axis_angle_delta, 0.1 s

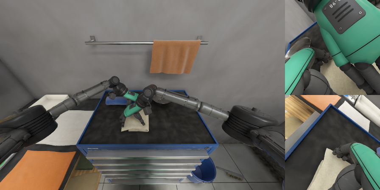R 414 51 136, -8 -9 -99, 0 100 -9, 96, tips 15 -11 124, 21 104 125, 4 105 125, -13 104 122, -28 103 103. L 518 39 136, -8 -8 -99, 2 100 -9, 96, tips 15 10 124, 22 -104 125, 4 -104 126, -13 -105 122, -28 -101 104. Base. Head 0 36. Camera 100 0 580, 79 0 -61, 0 -100 0

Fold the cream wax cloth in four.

right position: 0.0 0.0 -0.2; rotation: -0.90 0.42 0.08 0.3; gripper: 9.6; thumb: 0.0 0.0 0.0; index: 0.0 0.0 0.0; middle: -0.1 0.0 0.0; ring: 0.0 0.0 0.0; little: 0.0 0.0 0.0
left position: 0.0 0.0 -0.2; rotation: -0.74 0.67 -0.04 0.1; thumb: 0.0 0.0 0.0; index: 0.0 0.0 0.0; middle: 0.0 -0.1 0.0; ring: 0.0 0.0 0.0; little: 0.0 -0.2 -0.1
base: 0.0 0.0 0.0
head: -0.1 0.0
